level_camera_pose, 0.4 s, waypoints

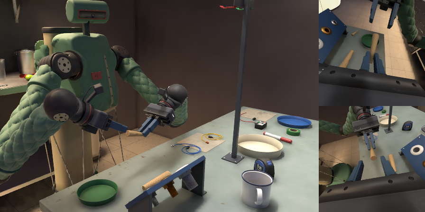R -133 305 829, 62 51 59, 70 -2 -71, 50. L -54 352 904, -59 48 -65, -74 0 67, 12. Camera 501, 0 27 96, 100 0 0
R467576457562551559570498429050 L486588476441548435426500567012

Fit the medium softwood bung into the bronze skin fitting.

R469578459560551562572500431050 L487585478438545436428500570009
